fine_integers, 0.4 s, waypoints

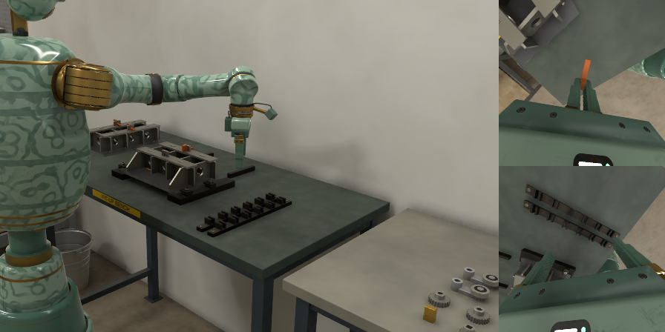R 392 -446 188, 0 0 -100, -86 -50 0, 110. L 457 377 144, 1 0 -100, -85 -53 -1, 7. Base. Camera -806 -1249 650, 80 51 -32, 55 -83 3
39166,-44588,18848,-27225,15638,-53,11000,45700,37726,14425,-27432,15177,-129,680,0,0,0

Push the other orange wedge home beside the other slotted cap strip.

39196,-44614,18828,-27221,15634,-52,11000,43951,23069,14617,-29283,11321,-97,0,-2,0,2
